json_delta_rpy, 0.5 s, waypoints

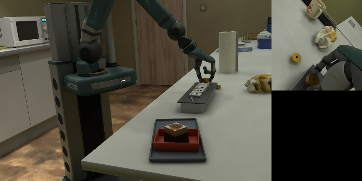R 451 331 59, 0 0 -100, 78 62 0, 11, tips 11 29 125, 20 65 126, 6 45 69. Base. Camera 1216 -565 318, -80 55 -24, 58 81 -8

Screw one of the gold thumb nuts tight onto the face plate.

{"arm": {"position": {"x": -0.1, "y": -0.3, "z": 0.2}, "rotation": {"roll": -0.1, "pitch": -0.1, "yaw": -0.1}, "grip": 0.20, "thumb": {"thumb_x": 5.8, "thumb_y": -4.6, "thumb_z": -0.7}, "index": {"index_x": -3.3, "index_y": 4.8, "index_z": -0.8}, "middle": {"middle_x": 0.0, "middle_y": 0.0, "middle_z": -0.8}}}
